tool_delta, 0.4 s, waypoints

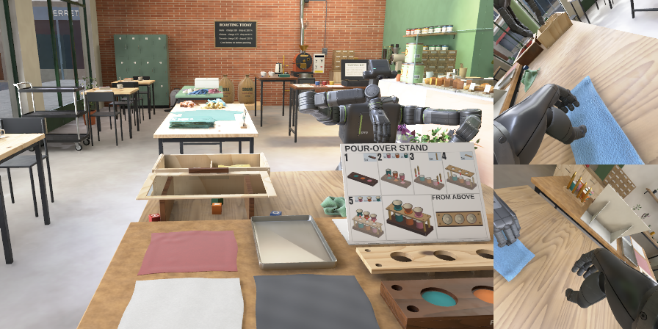R 601 389 1862, 1 100 0, 11 0 -99, 36, tips 15 22 124, 21 72 125, 4 72 125, -13 73 122, -28 75 110. L 845 533 1840, -2 100 0, 100 2 2, 40, tips 15 -20 124, 21 -75 125, 4 -74 125, -12 -75 121, -28 -77 109. Base. Camera 1391, 0 26 97, 100 0 0

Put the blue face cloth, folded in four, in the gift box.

R500500500500500500501t500500500i500500500m500500500r500500500l500500500 L503502537500500500499t500500500i500501499m500500500r500500500l500500500 B500500500
